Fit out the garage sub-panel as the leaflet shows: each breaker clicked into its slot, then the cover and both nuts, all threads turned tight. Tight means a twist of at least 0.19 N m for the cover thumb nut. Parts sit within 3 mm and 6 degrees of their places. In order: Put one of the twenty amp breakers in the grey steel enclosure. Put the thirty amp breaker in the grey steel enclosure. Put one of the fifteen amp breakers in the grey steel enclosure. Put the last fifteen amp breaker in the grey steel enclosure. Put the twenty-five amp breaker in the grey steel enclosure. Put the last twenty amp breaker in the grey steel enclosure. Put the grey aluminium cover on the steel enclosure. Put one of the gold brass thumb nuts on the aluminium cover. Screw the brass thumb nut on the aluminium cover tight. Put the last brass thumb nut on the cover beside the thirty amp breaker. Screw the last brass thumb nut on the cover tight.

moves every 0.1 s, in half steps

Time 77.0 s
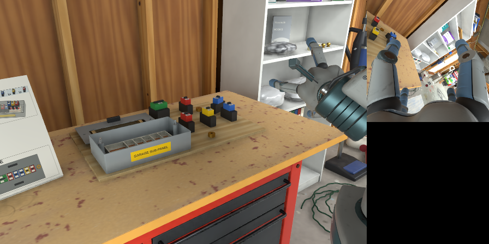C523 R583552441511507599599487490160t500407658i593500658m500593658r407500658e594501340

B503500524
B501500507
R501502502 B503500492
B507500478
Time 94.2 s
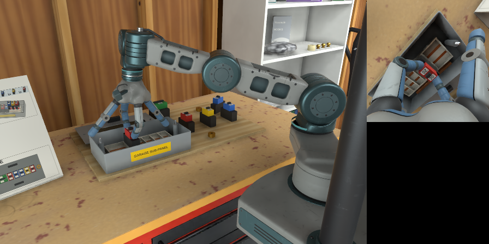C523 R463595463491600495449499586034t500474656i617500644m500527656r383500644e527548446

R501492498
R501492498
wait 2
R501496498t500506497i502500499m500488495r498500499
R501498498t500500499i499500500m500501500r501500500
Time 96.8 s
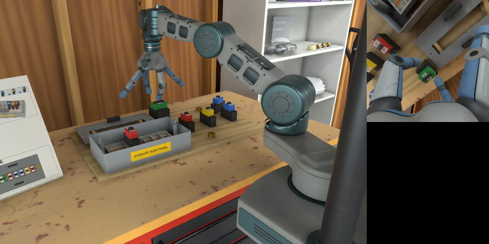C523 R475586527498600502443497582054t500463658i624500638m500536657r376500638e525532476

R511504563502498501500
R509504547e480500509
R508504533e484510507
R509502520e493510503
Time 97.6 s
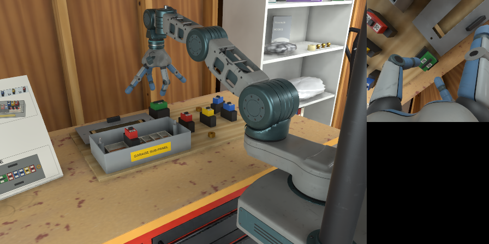C523 R477586539498600503442496582054t500463658i624500638m500536657r376500638e521535480

hold
hold
R501506498
R501512498
R501520498498500499500
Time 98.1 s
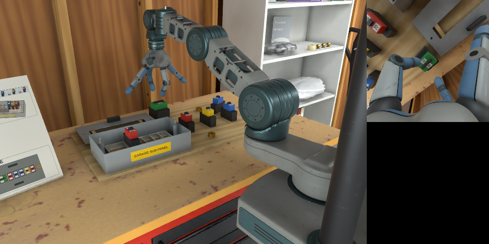C523 R477587539498600503443496582054t500463658i624500638m500536657r376500638e521535479

R503526499
R504530500498500499500e507496504
R504530498498500499500e516492508
R504528498498500499500e514494508
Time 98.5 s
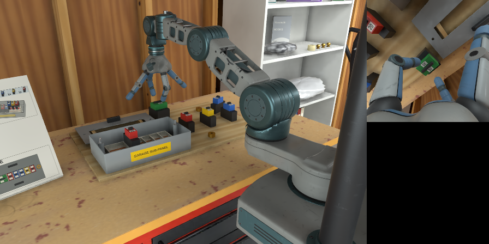C523 R478592539499600502442498582054t500463658i624500638m500536657r376500638e522535480

R501528498
R499530497498498499500
R501528498498500499500
R503522499498500499500
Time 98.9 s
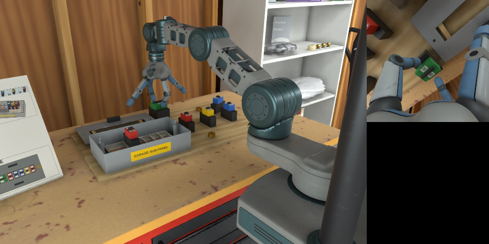C523 R478597538500600501442499581054t500463658i624500638m500536657r376500638e522536481

R502514501
hold
hold
hold
Rt500505500m500495500
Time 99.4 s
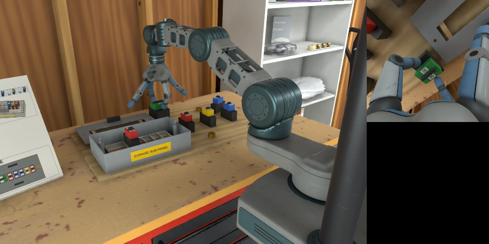C523 R478600539500600500442500581054t500463658i624500638m500536657r376500638e522536481

hold
Rt500505500
Rt500505500m500495500
Rt500505500
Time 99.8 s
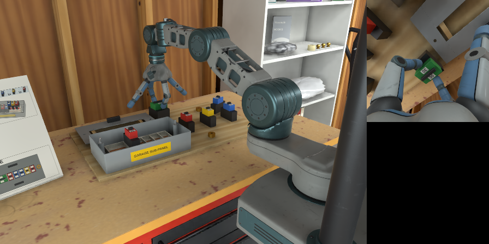C523 R478600539500600500442500581043t500470658i624500638m500531657r376500638e522536481

Rt500505500m500496500
Rt500505500m500495500
Rt500503499m500496499
Rt500508496i498500502m500488495r502500502
Rt500513493i494500505m500479490r506500505
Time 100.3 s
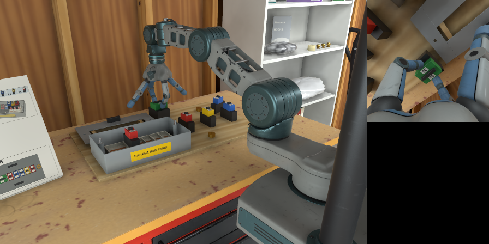C523 R478600539500600500442500581036t500473658i624500638m500528658r376500638e522536481

Rt500515493i493500506m500477489r507500506
R501490498i493500506r507500506
R501474498502500501500i493500505r507500505
R501448498509500508500i493500505r507500505
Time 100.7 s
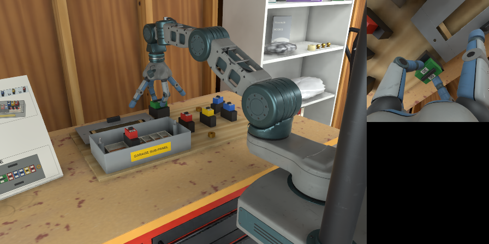C523 R478597539500600501442499581034t500474657i616500645m500527657r384500645e522535481

R502426497516500512500i493500505r507500505
R505414496514500511500i493500505r507500505
R502418497509500508500i493500505r507500505
R500440500
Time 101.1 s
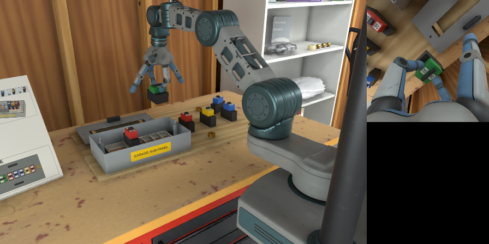C523 R478581538492599510443487581034t500474657i607500651m500527657r393500651e527524475

R501462498502500501500i499500501r501500501
R501484498i503500498r497500498
hold
hold
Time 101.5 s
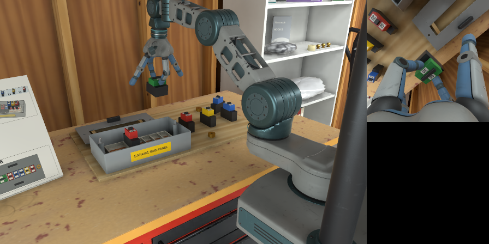C523 R478575538492599511443486581034t500474657i607500651m500527657r393500651e527524475

hold
hold
R497500486
R492502467
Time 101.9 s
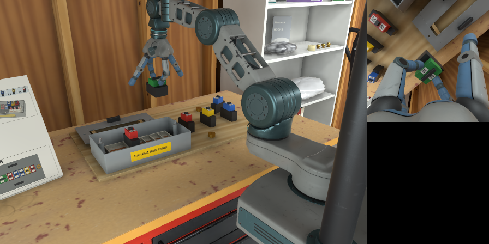C523 R477575537492599511443486581034t500474657i608500651m500527657r392500651e527523474

R481500438498502499500
R474500415497504498500
R469500400495502497500
R469500393496502495500
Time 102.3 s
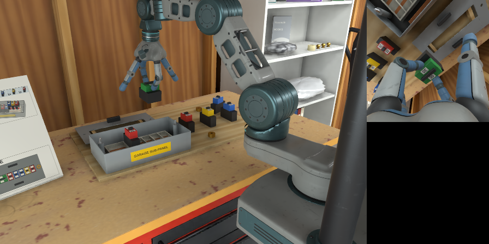C523 R472576518493599509444489582034t500474657i608500651m500527657r392500651e527515463

R467500392496502495500
R465500391495502497500
R467502392495502497500
R469500393495504497500
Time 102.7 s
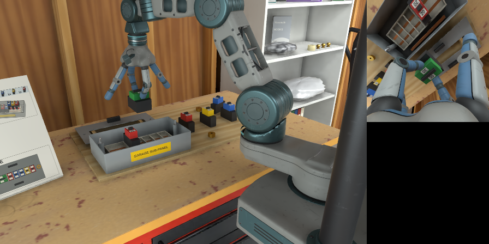C523 R465576495496600506445493583034t500474657i608500651m500527657r392500651e525509450

R467500392495504497500
R467500392495502497500
R467502392495502497500
R468502394495502497500
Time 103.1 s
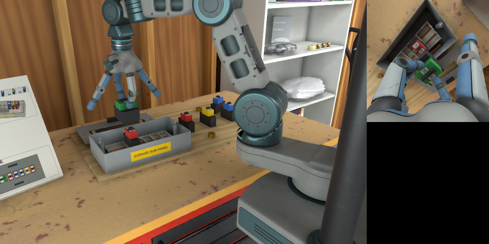C523 R458576472498600503447496585034t500474657i608500651m500527657r392500651e524506439

R470502405495502497500m500477488
R476506420
R484520449497500498500
R492536474
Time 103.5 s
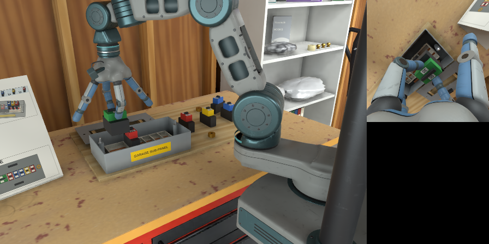C523 R453578457500600501448499585034t500474657i608500651m500527657r392500651e521506432

R498552492
R501558498
R503546499
R500528500
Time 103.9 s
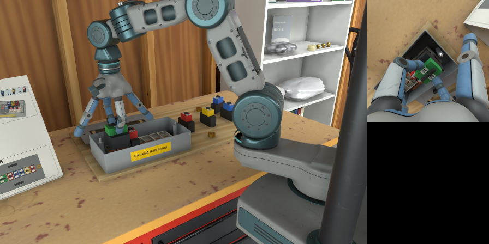C523 R453589457500600501448500585034t500474657i608500651m500527657r392500651e519507433

R500514500
hold
hold
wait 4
R502508501
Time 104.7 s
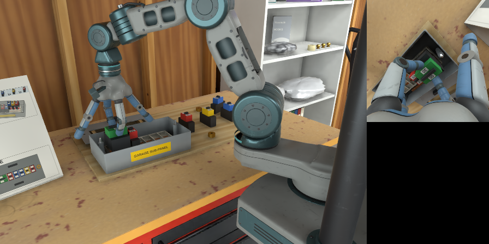C523 R453590457500600501448500585034t500474657i608500651m500527657r392500651e519507433

R502518501
R502526501
R500528500
R500524500
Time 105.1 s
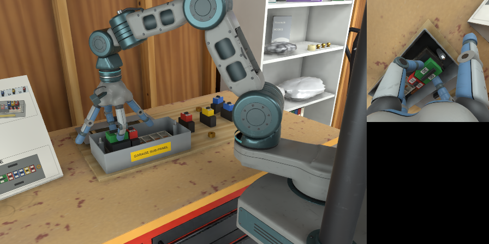C523 R453595457500600501448500585034t500474657i608500651m500527657r392500651e518508433

R500518500
R500518500
hold
R500512500
R500508500
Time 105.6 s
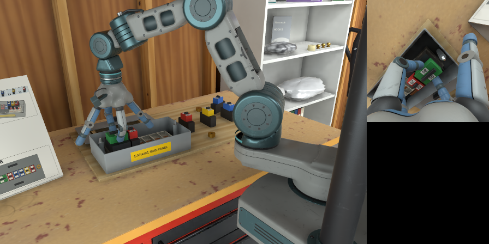C523 R453595457500600501448499585034t500474656i608500651m500527656r392500651e517508434

R500500500
R500492500
R500490500
hold
hold
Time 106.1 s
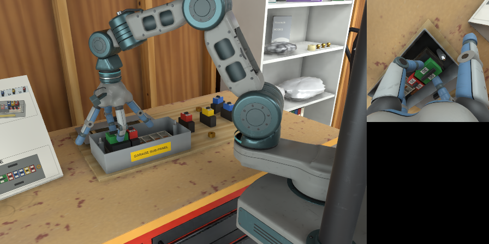C523 R453595457500600500448500585034t500474657i608500651m500527656r392500651e518508433

R500496500t500511496m500482492
R500498500t500504499m500494498
R500500500t500499500m500501500
R500500500t500497500m500503500
R500494500t500495499m500505499
R503484499t500491499i507500495m500508500r492500495
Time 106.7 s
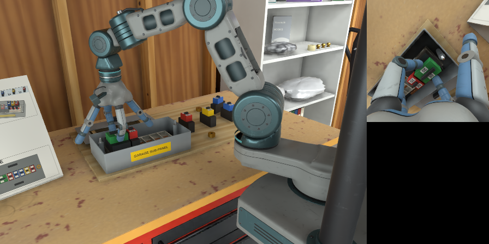C523 R453594457500600501448499585041t500470657i608500651m500530657r392500651e518508433

R504468500t500493500i511500492m500506501r489500492
R509456508i508500494r492500494
R527462521i506500495r494500495
R547474538499500502500i506500495r494500495
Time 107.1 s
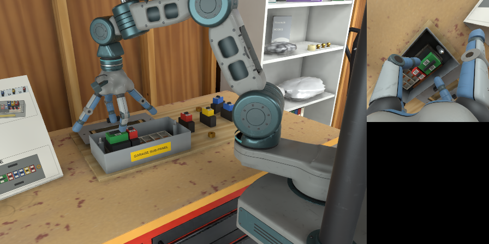C523 R455585459500600501448499585054t500463657i618500644m500536658r382500644e522506433

R569488553498500503500i506500495
R584498567498500503500r495500496
R589504570496500502500i503500497
R591504571496500502500
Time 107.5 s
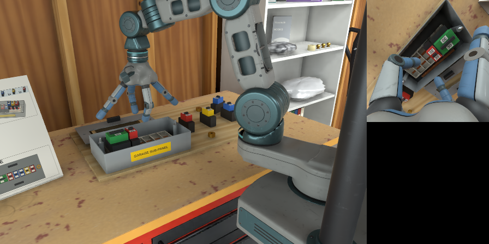C523 R472584472497600499448499585054t500463657i623500639m500536658r377500639e535502438

R591504571496500502500
R591504571498500503500
R589506570498500503500
R589506570496500502500
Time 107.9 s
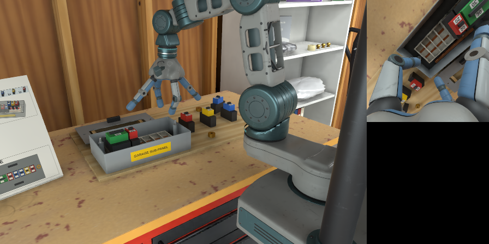C523 R491584487494600497447499585054t500463657i624500638m500536658r376500638e547501443

R591504571496500502500
R590504572498500503500
R589504570498500503500
R589506570498500503500
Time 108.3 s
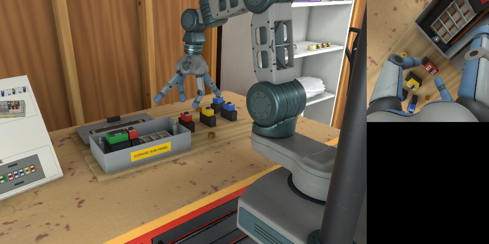C523 R510585502491599495447499585054t500463657i624500638m500536658r376500638e556501449

R591506571498500503500
R591504571498500503500
R589504570496500502500
R589506570498500503500
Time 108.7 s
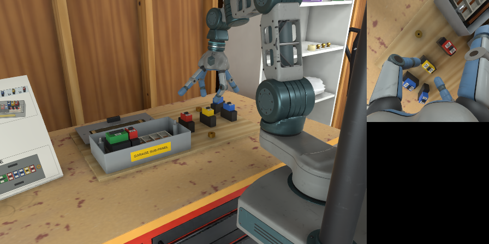C523 R529585517489599493447500585054t500463657i624500638m500536658r376500638e563502459

R585506568498500503500
R578504561498500503500
R557504546498500503500
R536504529
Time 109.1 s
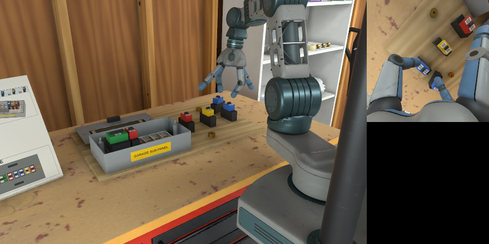C523 R545586530486599491446500584054t500463657i624500638m500536658r376500638e571505469

R516504512
R505502503
hold
hold
